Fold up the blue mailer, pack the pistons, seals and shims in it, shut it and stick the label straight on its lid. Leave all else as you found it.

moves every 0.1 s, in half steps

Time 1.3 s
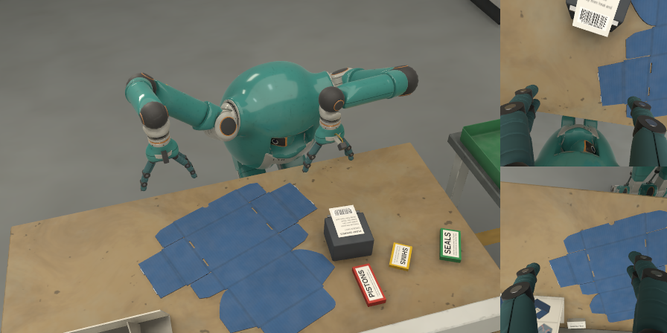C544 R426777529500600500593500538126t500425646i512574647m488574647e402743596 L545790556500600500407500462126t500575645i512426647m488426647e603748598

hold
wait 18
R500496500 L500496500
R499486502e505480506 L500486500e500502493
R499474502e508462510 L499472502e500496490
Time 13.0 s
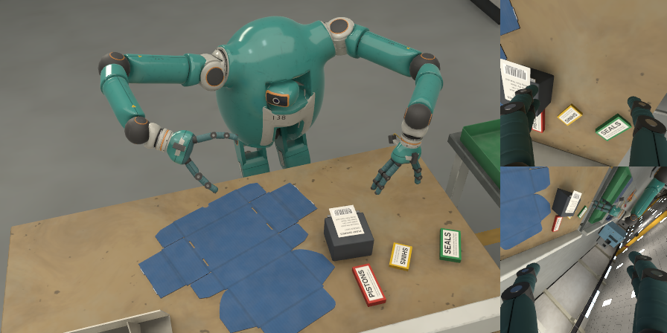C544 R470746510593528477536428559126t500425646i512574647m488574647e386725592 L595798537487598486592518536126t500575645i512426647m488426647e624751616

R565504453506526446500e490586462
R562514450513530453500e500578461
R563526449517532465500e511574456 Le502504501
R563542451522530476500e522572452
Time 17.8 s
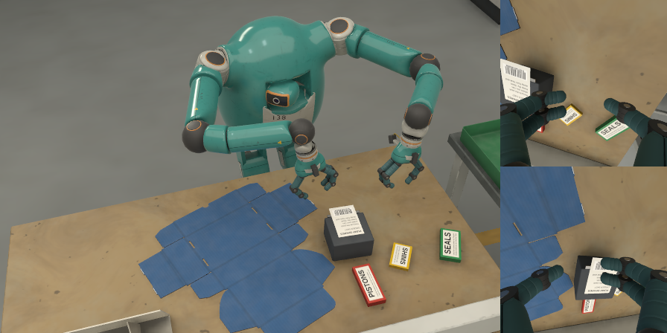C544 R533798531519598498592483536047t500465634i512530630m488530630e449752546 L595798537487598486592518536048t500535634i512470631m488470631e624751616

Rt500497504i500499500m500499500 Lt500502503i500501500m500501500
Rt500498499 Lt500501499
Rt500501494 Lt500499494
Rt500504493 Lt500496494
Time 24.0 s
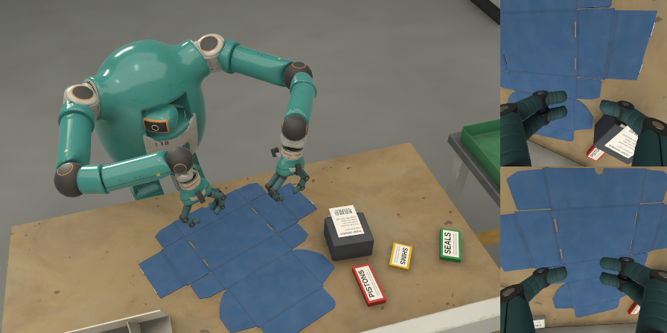C544 R452798510519598502582483555042t500470629i512529630m488529630e368752507 L512798529490598483582518554042t500530630i512471630m488471630e524751612

R503508502499500502500t500495504i500509507m500509507 L506530495501500498500
R505518506499500504500t500490512i500516516m500516516 L512560489503500495500
R507526507500500507500t500479516i500522515m500522515 L520586485505498493500
R509530509499500509500 L521596483506498492500
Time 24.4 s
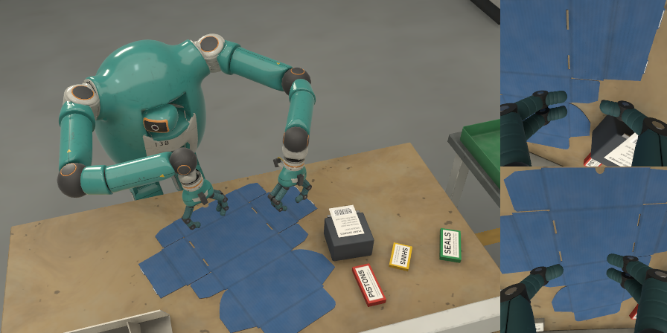C544 R453801511516599502582485555068t500459640i512545644m488545644e370753507 L515809527493599485582514555042t500530630i512471630m488471630e522756609

R512538511498498510500t500489505 L519592487505498493500
R515542513499498512500 L512574489502500494500
R515544513499500512500t500499499 L509558494501500496500
R512544514498500510500t500499500 L505546496
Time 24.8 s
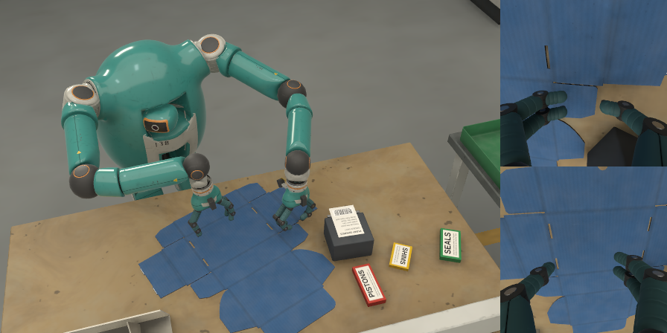C544 R456810513508600501583493555087t500448646i512552647m488552647e377757509 L518826524497599488583509556042t500530630i512471630m488471630e519764606

R511542512498498510500t500499500 L501534498
R510538510499498509500t500499500 L498526499
R507534507498500506500 L500516500
R505532503499500504500
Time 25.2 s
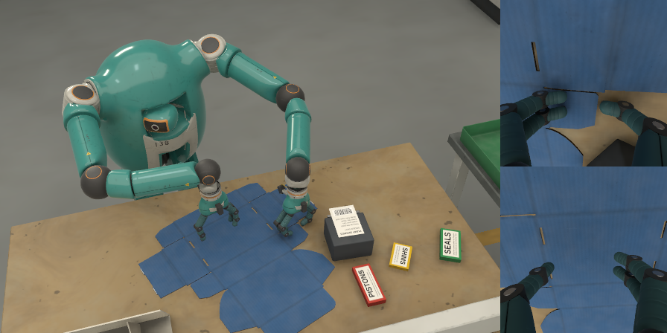C544 R458818516501600500583499556088t500447646i512552647m488552647e383760511 L519832524498599488582509556042t500530629i512471630m488471630e518766605

R502530501
R503526500 L500506500t500501501
R502522501
R502520501 Li500500501
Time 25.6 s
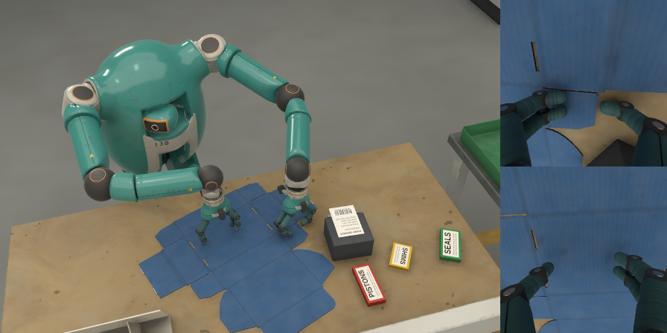C544 R458824516500600500583500556089t500447646i512552647m488552647e384763512 L519832524498599488582509556042t500530629i512471630m488471630e517767605

R501518498
R501516498 Lt500501502
R501514498
R501514498
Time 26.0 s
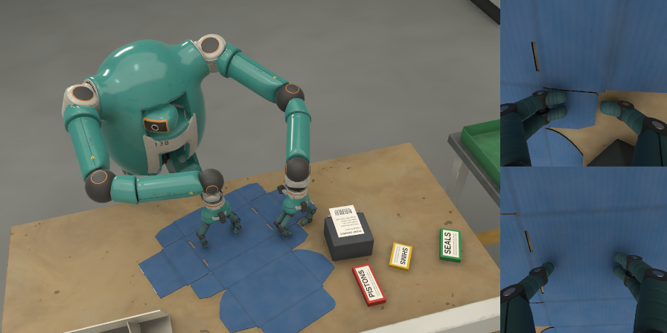C544 R458828516500600500583500556089t500447646i512552647m488552647e384765512 L519832524498599488582509556042t500530629i512471630m488471630e517767605

R501512498 Li500500501
R500512500499500502500 Lt500502502
Li500500501
hold
R498512499
Ri500501500
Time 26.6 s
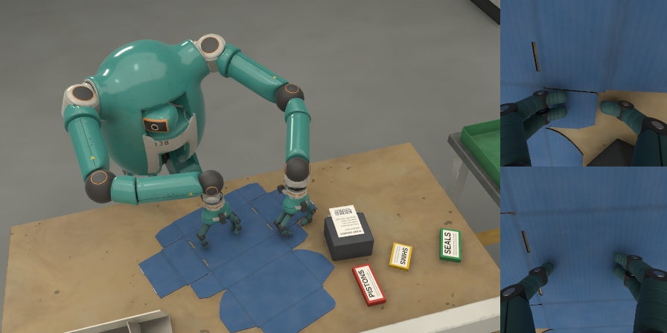C544 R459829516501600501583499556088t500447645i512552646m488552647e384766513 L519831524498599488582509556042t500530629i512471631m488471630e517766605

hold
R500520500m500500499 L493506495
R500526500 L489506492e496496492
R500526500 L487506491i500499501
R498526499i500502501m500501500 L491506491
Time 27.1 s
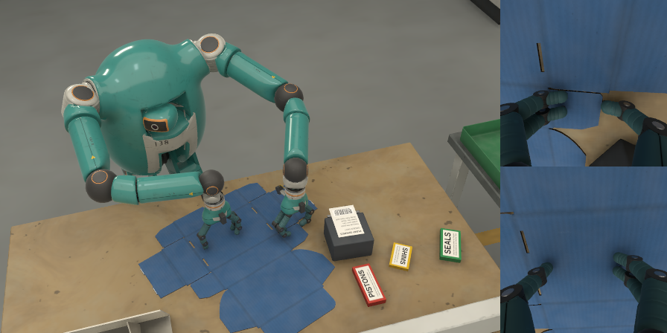C544 R459829516501600500583499556089t500445645i512551645m488551646e384766513 L517831523498599488582508556044t500532630i512471631m488471630e517766604

Ri500503502 L495502494493500510500
Rt500502501 L498498496485500521500t500501501i500501500
Rt500503501m500502501 L500494497483500527500t500498500i500503499m500502500
Ri500504502m500501501 L500492497482500529500t500496499i500504498m500503499
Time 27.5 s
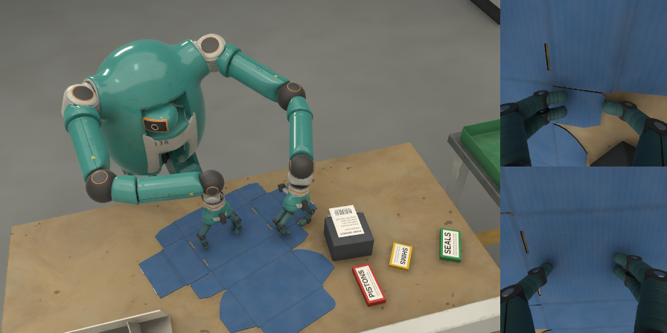C544 R459829516501600501583499556089t500445645i512550646m488552646e384766513 L517830523487597481581522555045t500534630i512472631m488471630e519767608

L500490497481500528500
L500488497482500526500t500495498i500503499m500503499
Rt500504501i500505502 L500486497483500527500t500496500i500497501m500498501
Rm500499500 L498484496483500527500i500496501
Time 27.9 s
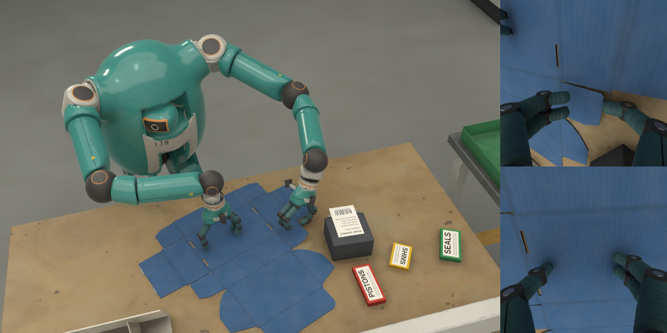C544 R459829516501600501583498556089t500445645i512551647m488553647e384766513 L517827523470590469575543551042t500533629i512475630m488474630e522771614

Ri500506501 L498482496483500525500t500496500
L498480496483500525500t500494499
L495474494483500525500
Rt500504500i500506501 L488468489485500521500t500494499
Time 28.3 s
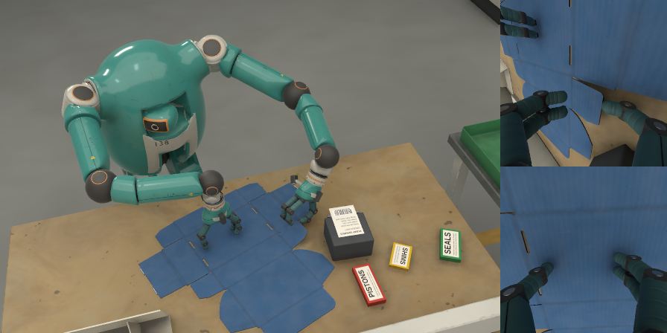C544 R459829516501600501583498556089t500446646i512551647m488552647e384766513 L517823523456580459566560545044t500532630i512471630m488471631e524775619

Ri500507501 L477460481491502513500t500494499
Rt500505500 L465456473e499480487
Ri500507500 L452460464504502498500
R500528500i500507500 L441470459511500488500t500499502
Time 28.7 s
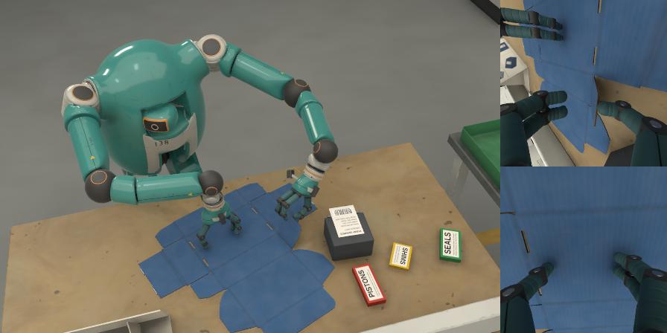C544 R459829516502600501583498556088t500447645i512552647m488552647e383766513 L512814519453577457564564543037t500525627i512471630m488471631e524771617

L434488454514500480500t500502503
L433504453517500475500t500504504
L436524455518500474500t500505504
L442532457517500473500t500504502
